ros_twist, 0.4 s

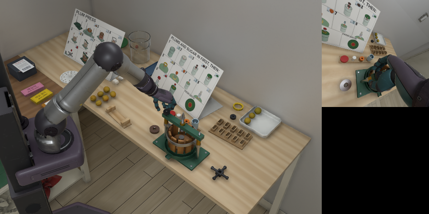R 574 94 190, 0 0 -100, 97 -26 0, 33, tips 17 24 124, 23 71 125, 6 72 126, -10 41 66, -21 39 60. Base. Camera 6 -1048 1391, 32 66 -68, 90 -43 1

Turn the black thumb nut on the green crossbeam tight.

twist: {linear: {x: 0.028, y: -0.031, z: -0.003}, angular: {x: 0.01, y: -0.02, z: 0.25}}
gripper: {position: 0.032}
thumb: {thumb_x: -0.003, thumb_y: -0.001, thumb_z: 0.000}
index: {index_x: 0.000, index_y: 0.000, index_z: 0.000}
middle: {middle_x: 0.001, middle_y: -0.005, middle_z: -0.001}
ring: {ring_x: 0.000, ring_y: 0.000, ring_z: 0.000}
little: {little_x: 0.000, little_y: 0.000, little_z: 0.000}
cmd_vel: {linear: {x: 0.001, y: 0.001}, angular: {z: 0.000}}
